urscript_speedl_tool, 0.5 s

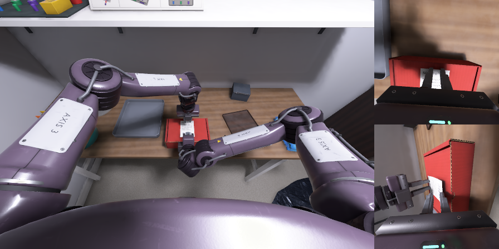R 4 563 328, -2 50 86, 1 86 -50, 15. L 3 584 445, 0 99 14, 100 0 2, 17. Base. Head 0 54. Camera 678, 0 81 58, 100 0 0

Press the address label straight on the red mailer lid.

speedl(in_tool([0.152, -0.025, -0.072, 0.01, 0.15, 0.09]), a=5) # right
rq_move(129) # right
speedl(in_tool([-0.008, 0.001, -0.015, 0.00, 0.00, 0.00]), a=5) # left
rq_move(214) # left
set_base([0.000, 0.000, 0.000])
set_head([0.00, 0.00])
